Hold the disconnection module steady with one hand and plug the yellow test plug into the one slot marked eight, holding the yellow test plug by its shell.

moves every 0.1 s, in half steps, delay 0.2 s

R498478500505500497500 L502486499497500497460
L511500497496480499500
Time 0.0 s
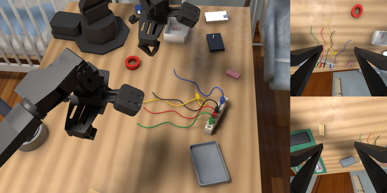C554 R462653338498600498525502597066 L493658404499600501526499597066

L528520494494448501500
L545538492493418502500
R500478498 L557548493493400502500
L560544490493396502500
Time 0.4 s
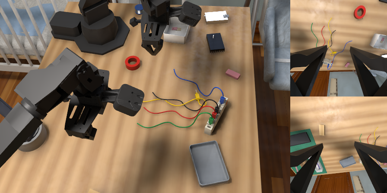C554 R461653338498600498525502597066 L494659403498600500512500599044

L562536484489396502500
L562532482489398502500
L564530481489396502500
L566530483489396503500
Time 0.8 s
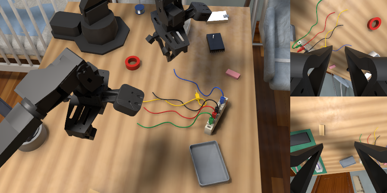C554 R461653338498600498525502597066 L503668402497600496456502590026

L566532483489396503500
L565532485490396506500
L565534485490394506500
L561542488492402506500
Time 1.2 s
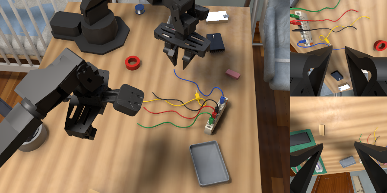C554 R461653338498600498525502597066 L511675399498600492414502550026

L555556493494412507500
L547568495495436505500
L541576493
L530570495
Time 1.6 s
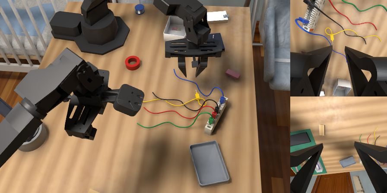C554 R461653338498600498525502597066 L518683398498599489400498504026

L522556495
L517534496
L513516499
L510504500
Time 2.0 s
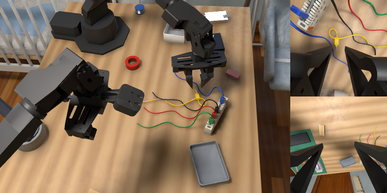C554 R461653338498600498525502597066 L523696397498599488401497489026

hold
hold
hold
L506504501
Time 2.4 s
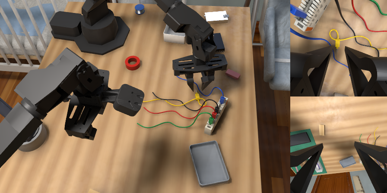C554 R461653338498600498525502597066 L524698397498599488401497488026

L506516499497500497500
L506528501497500495500
L506530501
L506530501497500495500
L506528499
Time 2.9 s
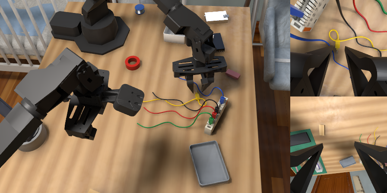C554 R461653338498600498525502597066 L524701397499599487401497489026

L506524499497502495500
L504516499
L504508499
L504502499
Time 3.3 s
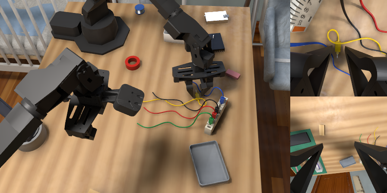C554 R461653338498600498525502597066 L524706397500599487401498488026

hold
hold
hold
L502496499499500498495
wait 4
L500496498498500500495
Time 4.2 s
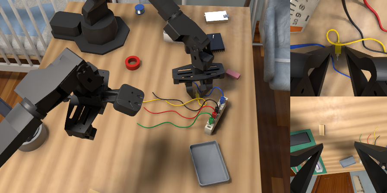C554 R461653338498600499525502597066 L524708397501599487401499489026

hold
L500496498498500500495
hold
L500496498498500500496
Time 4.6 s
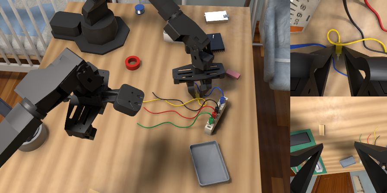C554 R461653338498600499525502597066 L524708397501599486401500489018

hold
L500496498498500500497
hold
L500498498498500500497
L500498498500500500497
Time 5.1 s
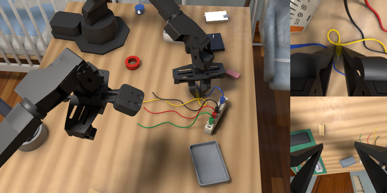C554 R461653338498600499525502597066 L525708397501599486401499488011

L500498498500502500497
L499496498500502500497
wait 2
R499480498503500497461 L502456490497502495500
R497482495 L504418483496506493500
L499402471495532488500
R497482495505504497500 L493400453494562484500
R499474487509524496500 L476432445498592483500
R501468480516550494500 L465460440502610484500
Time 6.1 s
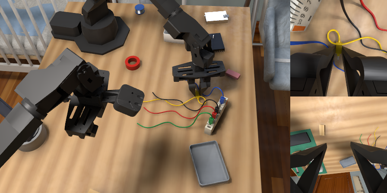C554 R461653338498600498525502597045 L524704397500599487400499492011

R503464472520568493500 L460470435502618484500
R506464468522576493500 L460472435503620486500
R506470468521578497500 L462476437503620486500
R503474470521578499500 L462474437503620486500
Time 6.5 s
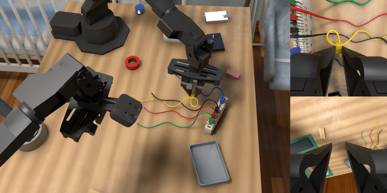C554 R461654337498600502544499590027 L519698390500599488411505546011

R501476471520578501500 L462476437501620488500
R503476472520578501500 L460478437501618488500
R503476472522578501500 L460482437500618490500
R503476472522578503500 L462484437500618490500
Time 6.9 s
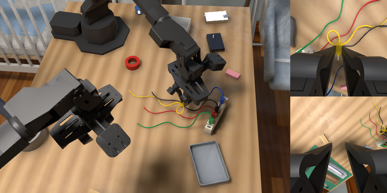C554 R462654334499600509574494567027 L514697383498600492452507588011

R503476472522580503500 L462488435500620490500
R505476472521578505500 L462492435500620492500
R504476476521572505500 L461494433502620492500
R503476478519562505500 L460496435501620494500
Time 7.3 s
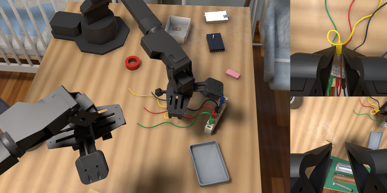C554 R462655330502599517596493528027 L507697375498600495517505598011

R500476482516548502500 L462498435501618494500
R499476485514536501500 L462498435501618494500
R500474490511522498500 L464500436501618496500
L464500438501616496500
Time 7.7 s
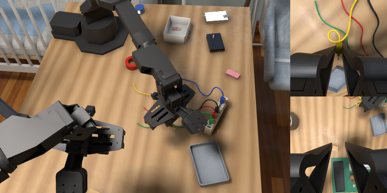C554 R463655327505597524599498486027 L500699365498600500581502559011

L467500442500604498500
R499474494505504495500 L473500448499588498500
L482502456497556497500
L488504464
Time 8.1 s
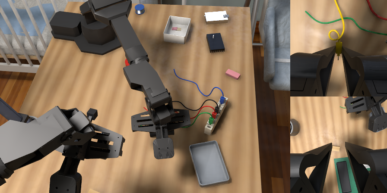C554 R463655326506596526598500478027 L495702358499600503600501506011

L494504472
L497504477
L499500479
L498494481
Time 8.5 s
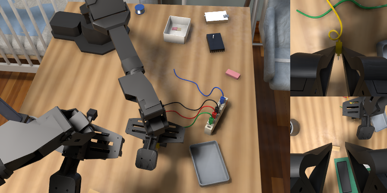C554 R463655326506596526597500478027 L492705353499600504597502476011

L498488483
hold
L497482485
hold
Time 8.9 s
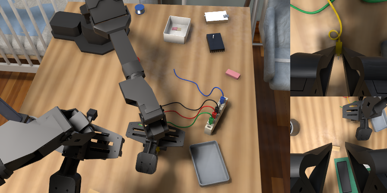C554 R463655326506596526597500478027 L492708352499600505597502476011

hold
R501474496 L499480485495502497515
R499476498 L501478486
hold
L501472488
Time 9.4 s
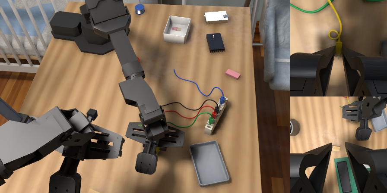C554 R463655326506596526597500478027 L492708352500600504597501475016

R499476498 L505440489492500498500
L510406492492496498500
L516390504491474504500
L523386516487448511500
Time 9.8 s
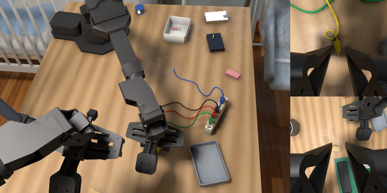C554 R463655326506596526597500477027 L492707352500600505597501475026

L532392528485416521500
L540400539485396527500
L543406543488384534500
R502478500 L540406540487382536500
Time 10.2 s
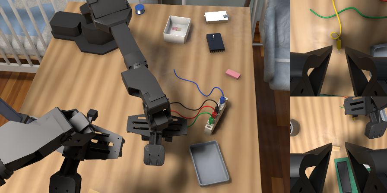C554 R463656326506596526597500477027 L492699353494600504599506490026

R524502518505500495500 L536408540488382540500
R548528538 L533408541490384541500
R566554557503498497500 L533412541493384546500
R574562567 L535414543494386548500
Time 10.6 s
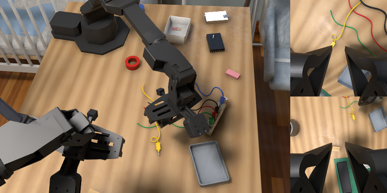C554 R463656326506596526597500477027 L498690360477597492583524550026

R578562568 L537418544496388550500
R580560569503500497500 L541420545495390552500
R579560566501500496500 L542422545496392557500
R577560564 L544424546496392559500
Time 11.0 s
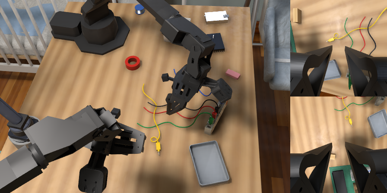C554 R472666333505597526597501477027 L503682367463589473528538588026

R571562563 L548426547495396563500
R567562562 L548430547495400565500
R552562558 L543434543493410562500
R537558550 L536438540493422556500
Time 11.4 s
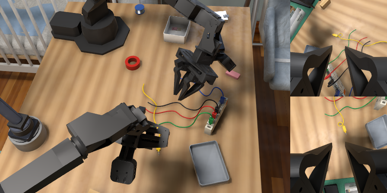C554 R484679342505597524597501477027 L509675374458577451460533586026

R521542540 L526444529492440541500
R512524534 L518450521493458529500
R508504525 L511458513492474515500
L506462508494484507500
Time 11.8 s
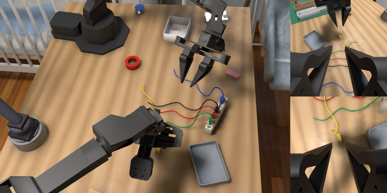C554 R492694349504597524597501477027 L516669382463562430415507552026

R506480516
hold
hold
hold
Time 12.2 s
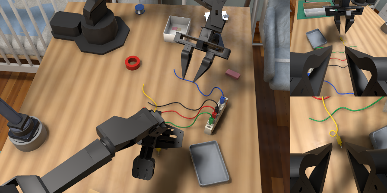C554 R492698351505597524597501477027 L517668383465558426410500543026

R509486506505494495500
R514498503505488495500
R514510501505482497500
R517514498505480497500
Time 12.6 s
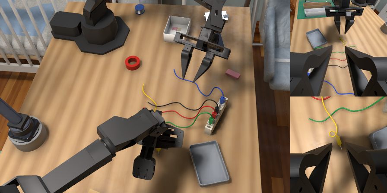C554 R493698351505597524598501478027 L517668383465558426409499542026

R520512495507480498500
R520510495507480498500
R519506498507484496500
R516500502507488496500
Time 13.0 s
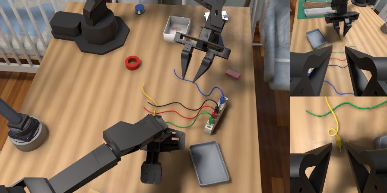C554 R493704351500597525600502490027 L517668383465558426409499542026

R514490503507492496500
R514484503
R514480503505498495500
hold
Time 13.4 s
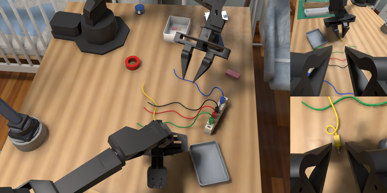C554 R493708351498597526600503497027 L517668383465558426409499542026

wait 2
R511478505
R509482504503498497500
R509484506
hold
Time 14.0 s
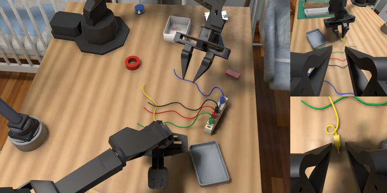C554 R494708351498596526600503498027 L517668383465558426409499542026

hold
hold
hold
R509480506505500495495
hold
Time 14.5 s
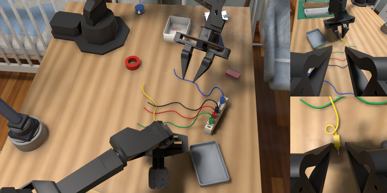C554 R493709351497597526600503498027 L517668383465558426409499542026

R509480504505500495495
R505480503503500497495
R506480501503500497495
R506480501503500497495
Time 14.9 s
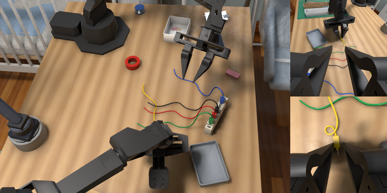C554 R494709351498596526600503498017 L517668383465558426409499542026

R506480501503500497495
hold
R506480501503500497497
R506480501503500497497
R506480501503500497497
R506480501503500497497
R506480501503500497497
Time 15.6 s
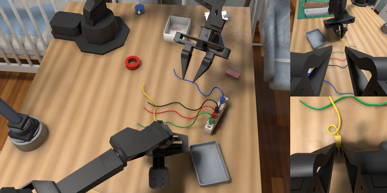C554 R494709351498596526600503498011 L517668383465558426409499542026

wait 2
R503456511 L502470500
R506430518505502495500 L502472499495500495500
R518400527517512490500
R532382537533522483500
R545366550548530479500
R558348557560536475500
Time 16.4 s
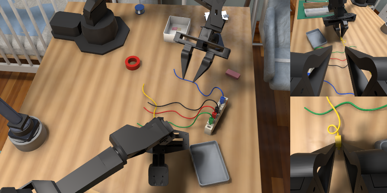C554 R494705352498596528600503495011 L517668383465558426409499542026

R564350557563540476500
R565354555563542476500 L501470496495498495500
R558354559561538478500 L494462484494496492500
R546354563557532479500 L486456472492494492500
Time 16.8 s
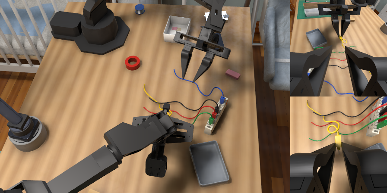C554 R502691361514585551597498477011 L517668383465558426409499542026

R532368553547524483500 L482454471490494491500
R521384542536516486500
R509398531526508488500
R505408522519504488500
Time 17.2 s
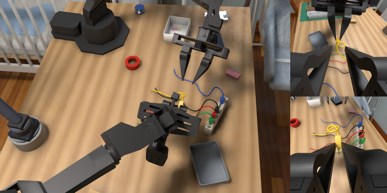C554 R509681368529569566592500460011 L516666380468557424408502540026

hold
hold
R500424510
hold
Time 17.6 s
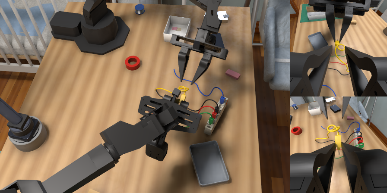C554 R510678370532565569591501458011 L515666380469557424408502539026

hold
L505490503493498496496
L513512507
L510524500490500498500
L506530491492500498500
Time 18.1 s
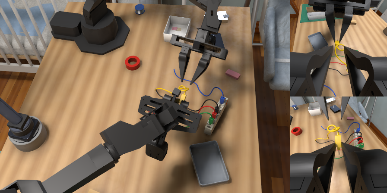C554 R510678370532565569590501457011 L515666380469557424408502539022

L502520476492500498500
L498506465493500496500
L492492457
L486480455
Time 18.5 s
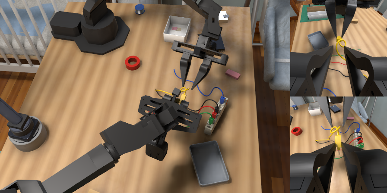C554 R510678370532565569590501457011 L516671380469555422408504539022

L487464460493500494500
L490452465
L491450469493500494500
L494452474
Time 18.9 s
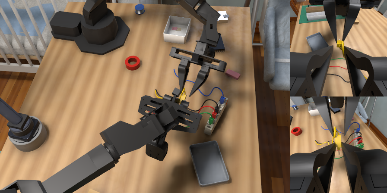C554 R510677370532565569590501457011 L515673375469554422408504539022

L495456478
hold
hold
hold
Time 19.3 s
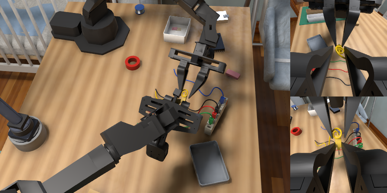C554 R511677370532565569590501457011 L514671373469554422408504539022

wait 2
R504430509506500483500 L505468489493500488500
R513432507505500479500 L511472488492500482500
R515432508504500476500 L513472489
R510434509 L509470490492502484500
